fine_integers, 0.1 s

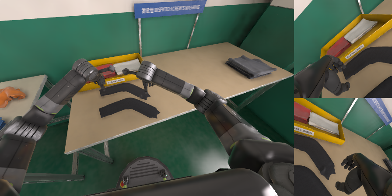R 534 -77 115, -1 0 -100, 94 -33 -1, 52, tips 14 13 124, 21 81 126, 4 77 126, -13 79 121, -28 79 110. L 583 198 118, 1 1 -100, -98 -20 -1, 43, tips 15 -17 124, 22 -77 126, 4 -74 125, -13 -75 122, -28 -77 109. Base. Head -8 48. Camera 98 -10 559, 62 -9 -78, -14 -99 1
53400,-7661,11464,-25587,-18083,65,5154,1437,1268,12385,2139,8135,12631,400,7708,12578,-1290,7872,12132,-2780,7937,11003,58308,19835,11801,-24191,19840,-107,4346,1452,-1683,12371,2211,-7667,12592,412,-7392,12547,-1265,-7546,12171,-2818,-7736,10945,0,0,0,-1390,8366

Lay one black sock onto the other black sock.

54576,-6821,10710,-25788,-17898,-19,5181,1432,1274,12391,2141,8044,12574,382,7915,12564,-1289,7951,12121,-2729,8185,10954,59652,20588,11312,-24258,19723,-180,4414,1543,-1707,12476,2128,-7641,12547,408,-7591,12560,-1266,-7645,12155,-2783,-7879,10905,24,-20,-3,-1381,8362
